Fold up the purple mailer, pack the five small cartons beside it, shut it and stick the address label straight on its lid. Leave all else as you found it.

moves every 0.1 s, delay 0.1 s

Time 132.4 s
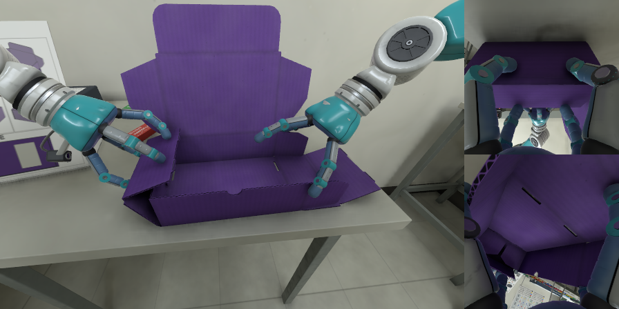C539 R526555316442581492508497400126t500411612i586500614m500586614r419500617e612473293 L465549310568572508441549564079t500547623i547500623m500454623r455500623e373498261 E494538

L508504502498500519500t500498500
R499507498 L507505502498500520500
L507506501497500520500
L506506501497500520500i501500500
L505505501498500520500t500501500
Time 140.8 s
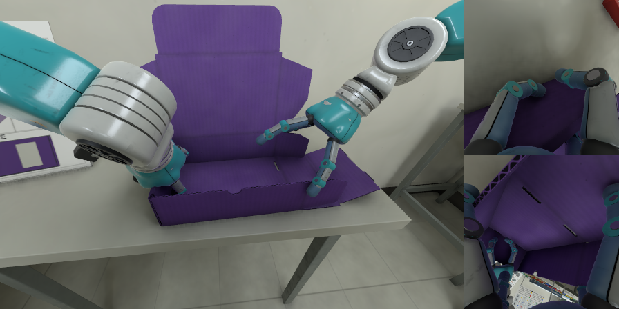C538 R527554317441581493508497400126t500414615i586500615m500583616r424500620e613474293 L465564314482583552432451554044t500531621i503500618m500474620r479500620e409490287 E494538

hold
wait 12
L505510502505495504500
L505508502507496504500
L504508502508496504500
L504508503509496503500r507500498
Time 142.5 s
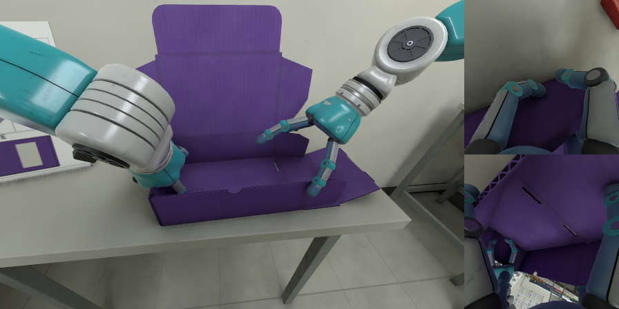C538 R527554317441581493508497400126t500414615i586500615m500583616r424500620e613474293 L465563314483582555432450554044t500531621i503500619m500473621r480500620e409490287 E494538

L504510502
L504511502
L503512502
L503512502506495504500
hold
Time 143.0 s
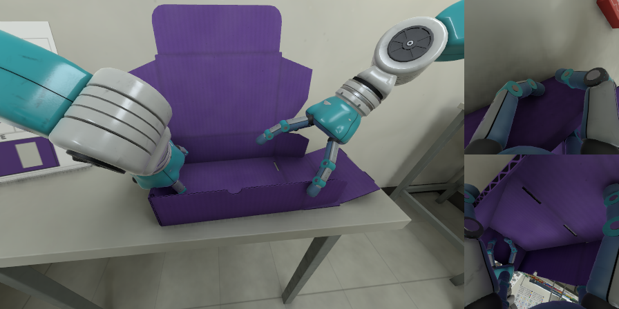C538 R527554317441581493508497400126t500414615i586500615m500583616r424500620e613474293 L466563315484580557432449552045t500531621i504500619m500472621r481500620e409490287 E494538

hold
hold
hold
hold
hold
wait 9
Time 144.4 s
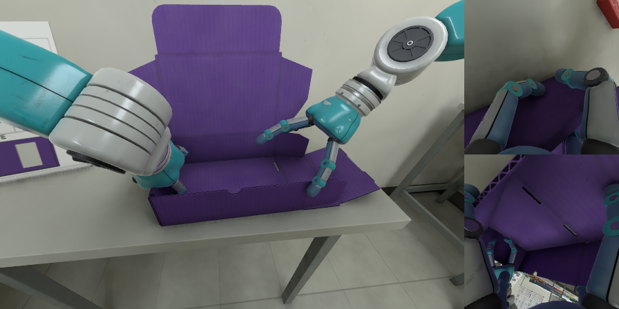C538 R527554317441581493508497400126t500414615i586500615m500583616r424500620e613474293 L466563315484580557432449553045t500531621i504500619m500472621r481500620e409490287 E494538

hold
hold
hold
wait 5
Lt500502501i496500497m500499500r504500498
Li495500497
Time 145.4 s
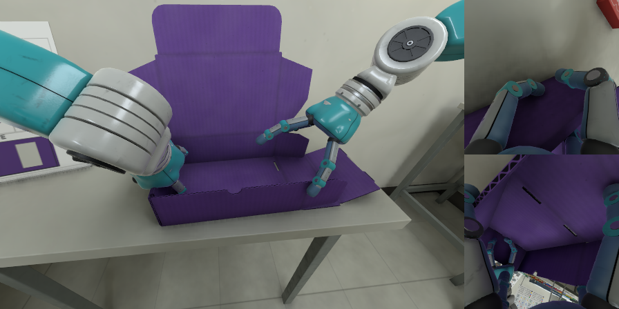C538 R527554317441581493508497400126t500414615i586500615m500583616r424500620e613474293 L466563315484580557432449553045t500531621i504500619m500472621r481500620e409490287 E494538

Lt500500501i494500496m500501499r506500497
Lt500499499
Lt500499499
hold
hold
